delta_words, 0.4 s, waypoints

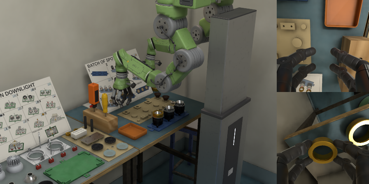R 52 954 2418, -18 98 -9, 48 0 -88, 39, tips 19 -28 146, 18 28 146, -18 28 146, -18 -28 146. L -83 880 1909, 0 100 0, -66 0 -75, 28, tips 18 22 147, 18 -22 146, -18 -22 146, -18 22 147. Base. Camera 995, 0 39 92, 100 0 0

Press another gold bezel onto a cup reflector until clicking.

R right 19 up 67 near 10 ccw 1 close 15t499519494i500472490m500471490r500529490 L right 0 open 1t500499499i500500500m500500500r500500500 B500500500
